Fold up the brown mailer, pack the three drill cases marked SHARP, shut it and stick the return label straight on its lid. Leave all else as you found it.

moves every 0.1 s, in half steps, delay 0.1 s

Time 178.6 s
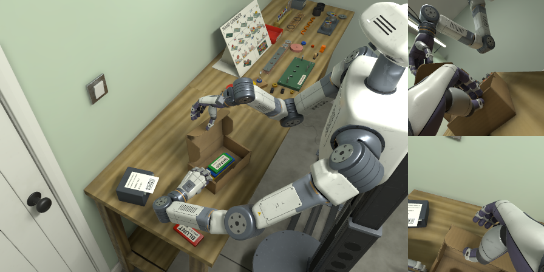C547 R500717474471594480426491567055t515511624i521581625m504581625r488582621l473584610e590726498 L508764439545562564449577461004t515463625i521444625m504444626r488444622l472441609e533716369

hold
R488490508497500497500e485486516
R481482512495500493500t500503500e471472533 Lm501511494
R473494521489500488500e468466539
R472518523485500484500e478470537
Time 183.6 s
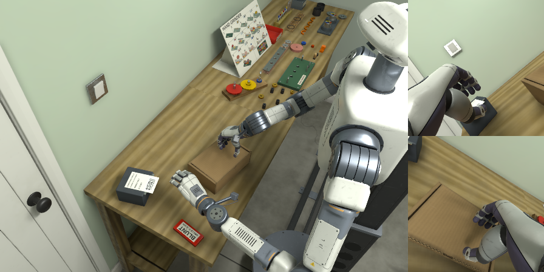C547 R529753470499600490426506567054t515512624i521581625m504581626r488581621l474583611e605727514 L484752429451566557540575447030t515475625i521431625m504431625r488430622l473428609e574727332

R533492583494500510500t500504500i500495500m500495500r500495500e578474572 L483502507501434499500e577554609
R518494543t500504500i500495500m500495500r500495500 L484500509503436497500e576550634
Rt500504500i500495500m500495500r500495500 L475510513501446496500e544534622
Rt500504500i500495500m500495500r500495500 L460526515500462497500e495518587
Rt500504500i500495500m500495500r500495500 L443540516500478500500e450504544
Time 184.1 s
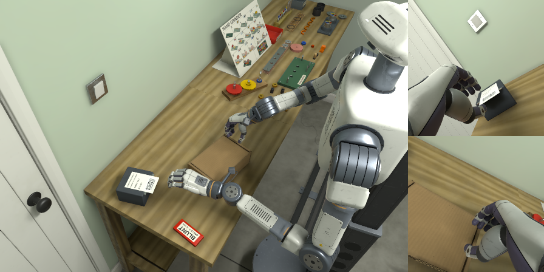C547 R536751486492599486426503567040t515518624i521573625m504573625r488574621l473590609e620723528 L479752429430567525563574478030t515475625i521431625m504431625r488430622l473428609e590738357

Rt500504500i500495500m500495500r500495500 L434550517e425496519
Rt500504500i500495500m500495500r500495500 L446542513e431492505
Rt500504500i500495500m500495500r500495500 L472524507e462494501
Rt500504500i500495500m500495500r500495500 L495506503
Rt500504500i500495500m500495500r500495500
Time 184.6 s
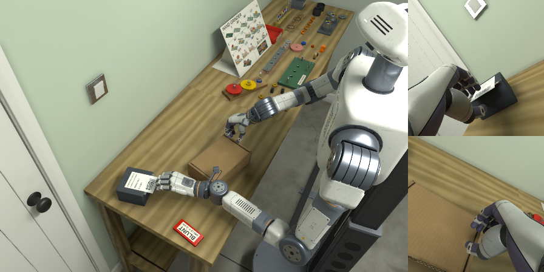C547 R535751486492599486426503567025t515524624i521564625m504565626r488565621l473590609e620723528 L466762432428567518565574484030t515475625i521431625m504431625r488430622l473428609e577738363

Rt500504500i500495500m500495500r500495500
Rt500504500i500495500m500494500r499495500
Rt500504500i500495500r499495500
R501500501t500504500r500497500
R506498500t500504500 L499500499
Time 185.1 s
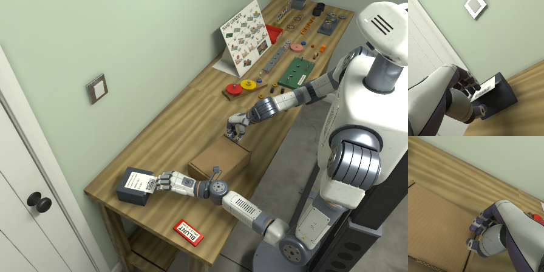C547 R535751486492599486426503567012t516530624i521557626m504557626r487557622l472590609e620723528 L466762432428567518565574484030t515475625i521431625m504431625r488430622l473428609e577738363

Rt499504500
Rt499504500
Rt500505500
Rt500503499i500498499m500499499
Rt500502500i501500500l500498500
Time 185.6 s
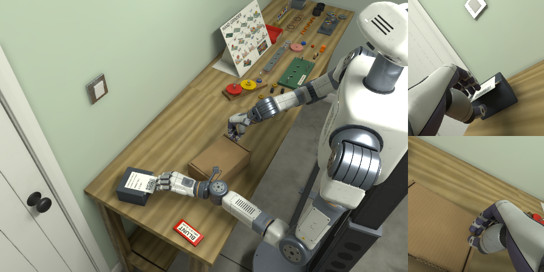C547 R536751486492599486426503567005t515536625i521556625m504556626r488557622l472590609e620723528 L466762432428567518565574484030t515475625i521431625m504431625r488430622l473428609e577738363

Ri500501500l500480501 L489502503t500499500i500501500m500501500r500501500l500501500e484498499
Rl500474501 L467504510e453490501
Rm500501501l499480500 L451506513t500494500i500504500m500505500r500506500l500505500e443488510
Rl501487499 L454504513500498500500e456490517
Rl501493499 L471504509t500494500i500504500m500505500r500506500l500505500e475494516
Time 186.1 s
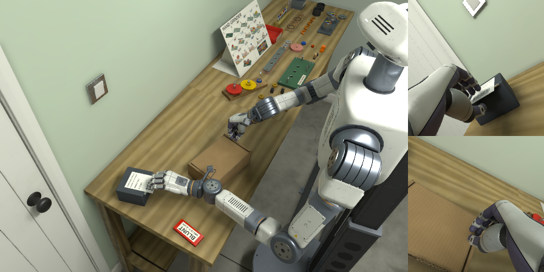C547 R536751486492599486426503567003t515537625i521556625m504556625r488557622l472566610e620723528 L461762434428567518565574484026t515474625i521432625m504433625r488432622l473430609e570736363

Li500504500m500504500l500504500
Lt500499499i500499500m500501500
Lt500495499i500502500m500501500
Lt499497500i500503500m500504500r500505500l500503500
Lt499497500m500505500l500504500
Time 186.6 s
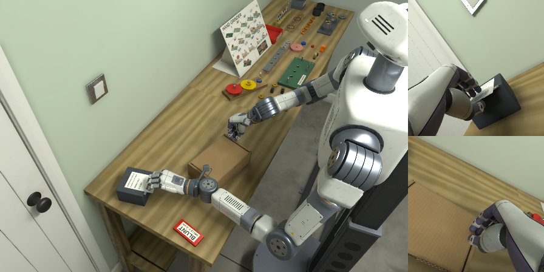C547 R536751486492599486426503567004t515537625i521556625m504556626r488557622l472559609e620723528 L457763435428567518565574484016t516467624i521436625m504438625r488438622l473436609e567735365

Lt500497500i500504500m500505500l500504500
L500500500i500504500l500503500
Lt500501500i500501500m500501500
Lt500496499i500502499m500502499
Lt501490497i500504499m500504499
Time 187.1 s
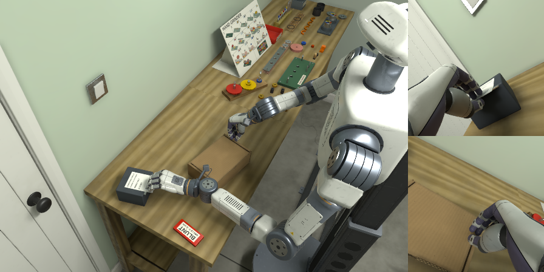C547 R536751486492599486426503567004t515537625i521556625m504556626r488557622l472559609e620723528 L457763435428567518565574484006t515463624i521442625m504443625r488443622l473441609e567735365

Lt501486495i500506498m500504498r500503500l500502500
Lt501492497i500503499r500504500l500505500
Lt501496499i500502499m500504498l500504500
Lt501496499r500503499
Lt501494498i500503499
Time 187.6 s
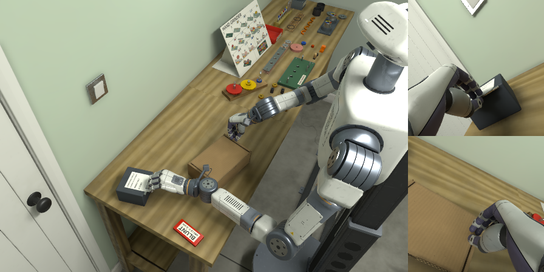C547 R536751486492599486426503567004t515537625i521556625m504556626r488557622l472559609e620723528 L457762435427567518565575484001t515460623i521444624m504443625r487445622l472445609e567735365

Lt501492497m501504498
Lt501491497i500504499m501505498
Lt501490497
Lt501491497r501503499
Li499504498l500501500
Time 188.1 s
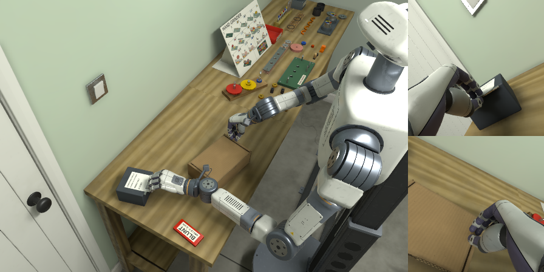C547 R536751486492599486426503567004t515537625i521556625m504556626r488557622l472559609e620723528 L457762435427566518565575484000t515458623i521444624m504443625r487446622l472445609e567735365

L499502501t501491497i499505498m500506498
L496484502
L492464503
L485448505
L479438505
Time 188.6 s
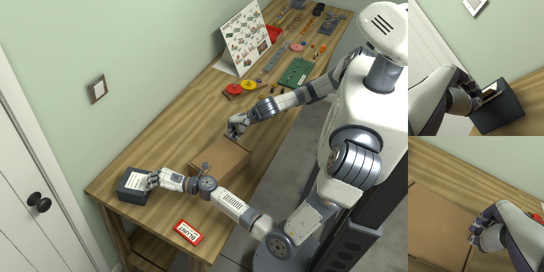C547 R536751486492599486426503567004t515537625i521556625m504556626r488557622l472559609e620723528 L456758435428567518565574484000t515457623i520445624m504445625r488448622l472446609e566735365

L476434506
L475432507
L473430506i500505499l500501500
L478428507500504500500
L503450508500524500500
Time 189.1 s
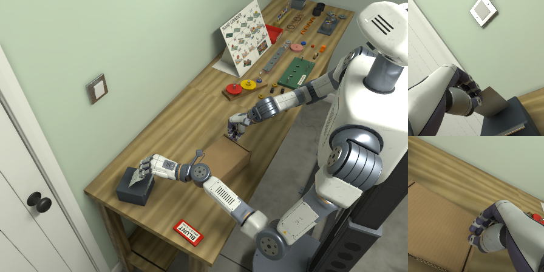C547 R536751486492599486426503567004t515537625i521556625m504556626r488557622l472559609e620723528 L449741437428567518565574484000t515457623i520445624m504446625r488448621l472447609e559732364

L533478514499546501500
L552494514499560501500
L553496515500564503500e459440396
L550498516501564501500e451428411
L552500517500566500500e455432430
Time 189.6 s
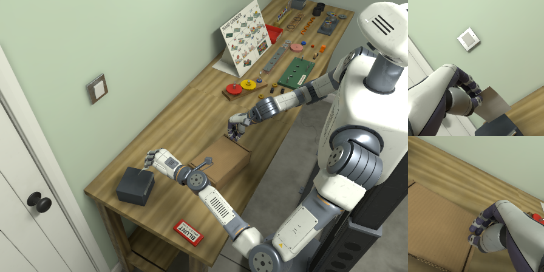C547 R536751486492599486426503567004t515537625i521556625m504556626r488557622l472559609e620723528 L459735441440566546551575458000t515457623i521445625m504446625r488448621l472447609e550723345

L551500518499566499500e466450459
L551500518500564500500e478476486
L551502518499564499500e482490505
L549498520500564500500t500492497i500506497m500503499e477492520
L557500524499564501500e470488527
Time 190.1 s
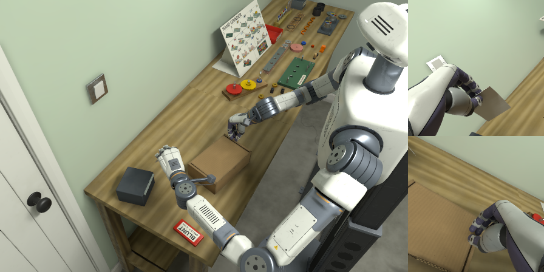C547 R536751486492599486426503567004t515537625i521556625m504556626r488557622l472559609e620723528 L473735447473566570521575437000t515457623i521445625m504446625r488448621l472447609e542712336

L567502527497564503500
L578502529496566504500
L584502532496564504500
L587504535496564504500
L588504536496564504500
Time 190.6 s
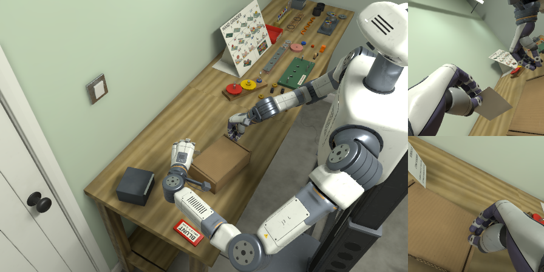C547 R536751486492599486426503567004t515537625i521556625m504556626r488557622l472559609e620723528 L491735453508567574485574434000t515457623i521445624m504446625r488448621l472447609e535710344

R500500500 L588502536496564504500e463486566
L587504537496562504500
L576508541496546504500
L565512544497530503500
L540510530
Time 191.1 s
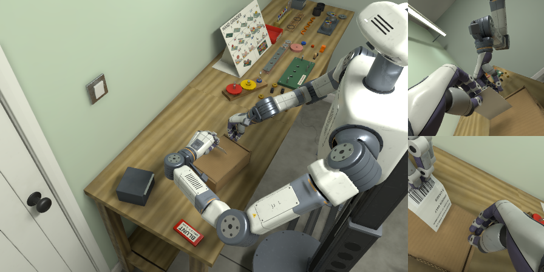C547 R536751486492599486426503567004t515537625i521556625m504556626r488557622l472559609e620723528 L515737463541571558450570450000t515457623i521445624m504446625r488448621l472447609e527708360

L515504513500504500500
hold
hold
hold
hold
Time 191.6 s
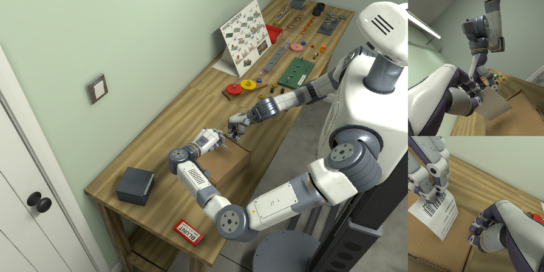C547 R536751486492599486426503567004t515537625i521556625m504556626r488557622l472559609e620723528 L519738466543571556448570452000t515457623i521445624m504446625r488448621l472447609e527709364

hold
L501498501
hold
hold
hold
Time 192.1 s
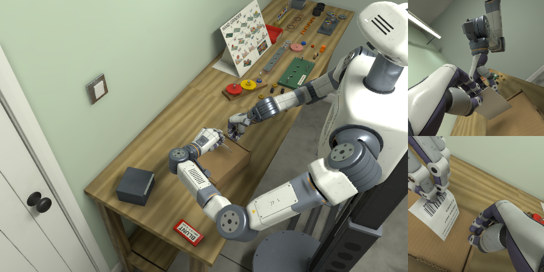C547 R536751486492599486426503567004t515537625i521556625m504556626r488557622l472559609e620723528 L519737466543571556448570451000t515457623i521445624m504446625r488448621l472447609e527709364

L506516505497502497500
L509532508497504495500
L501542501501504493500
L491540489506502490500
L483540480511500488500e507510519
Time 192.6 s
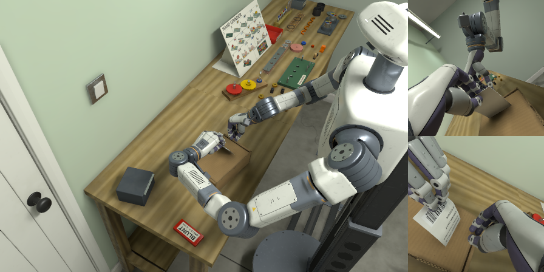C547 R536751486492599486426503567004t515537625i521556625m504556626r488557622l472559609e620723528 L519743467547569555450572452000t515457623i521445624m504446625r488448621l472447609e528711368

L482540478513500488500
L479542479512500489500
R496502496 L482542484512502489500
R477506474 L485546487511502491500
R455512449500502500500 L490542491509502490500
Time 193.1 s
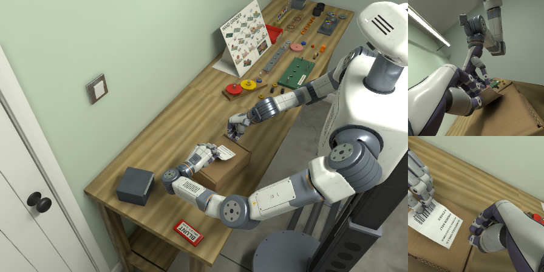C547 R535751485492599486426503567004t515537625i521556625m504556626r488557622l472559609e620723528 L515754462554557562457582461000t515457623i521445624m504446625r488448621l472447609e531713375

R444518439 L494528492505500494500
R447522442
R464530460500500500500e465510467 L500502497500500500500
R482540476e486506482
R494550492
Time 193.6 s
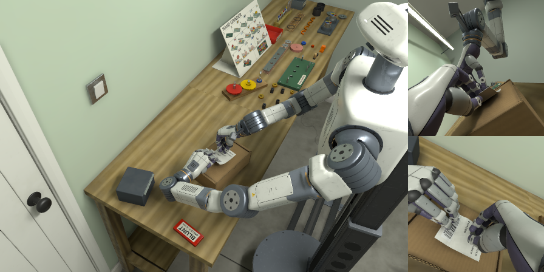C547 R524757472492599486426504568004t515537625i521556625m504556626r488557622l472559609e608727516 L514758461556553564461585465000t515457623i521445624m504446625r488448621l472447609e531713385

R499548499
R503536500
Rm499502502
Ri501502501m499503502
Rt500502499
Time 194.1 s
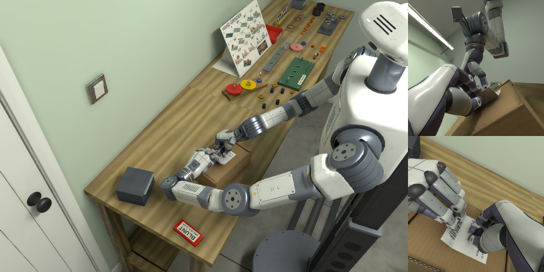C547 R523761472491599486426502567003t515537625i521554625m504554624r488556621l472559609e609728515 L515758461556553564460585464000t514457623i521446624m504446625r488448622l472447609e531713385

Rr499501501
Ri501503502m500504503 L494498500499500501500t502483492i499509496m500506497r500503498
Rr499502502 L497492503495500503500t504472485i499515493m500509495r500505498
Rt501503500i500505502m500505504 L499488501495500503500t502485494i500508497m500505498r500502499
Rm499507504 Lt500501500i501500500m501500500r500499500
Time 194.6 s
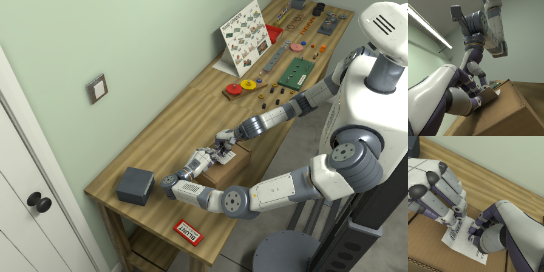C547 R522761472490599487426502568000t515538624i521552625m504553624r487554621l472559609e609728515 L515757461555556562459583462000t514457623i521446624m503447625r488448621l472447609e531713383

Rt500500501i500507502r500504502 Lt500503500i500497500m500497500r500497500l500498500
Rt500499500i500508502m499508504 Lt500504500i500495500m500495500r500495500l500495500
Rm500508504r500504502 Lt501509500i500490501m500489500r501488500l500489500
Ri501508502m500509504 Lt501510500i500493501r500489501
Rm500509505r500504502 L496502502500500500500t502510500i500495501l500492500
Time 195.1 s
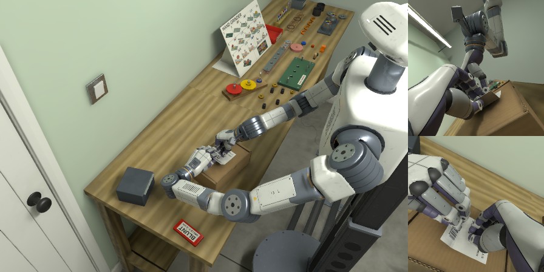C547 R523761472490599487426501568000t515539624i521554625m504554624r488555621l472559609e608728515 L515756461555556562458583462013t514466624i521439624m504439625r488440621l472439609e531714381

Ri501508502 Lt502507501i500498501l500494500
Rm499509505r499504502 L493500499497500503500t502505501i500498501r500499500
Ri500508502m499510505r499505502 L488496492493500505500
Ri500508503m499510506 L479490484489498509500t502500500
Ri501509503m499511506 L470484473485498514500
